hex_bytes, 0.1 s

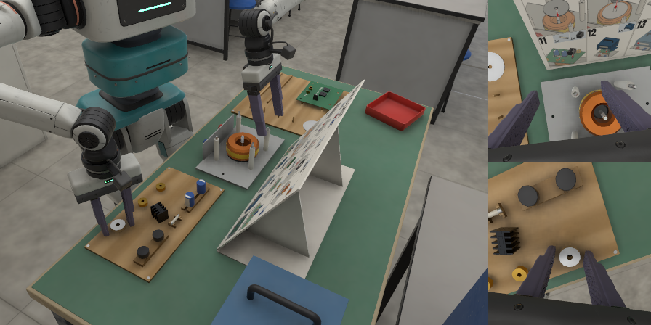R -244 673 559, 0 100 0, -85 0 -53, 45. L 102 588 863, 23 97 -12, -47 0 -88, 99. Base. Camera 686, 3 65 76, 100 -5 0

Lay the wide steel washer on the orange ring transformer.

800800800800800800A5A8C66EE8317FD7A18013AF800800800
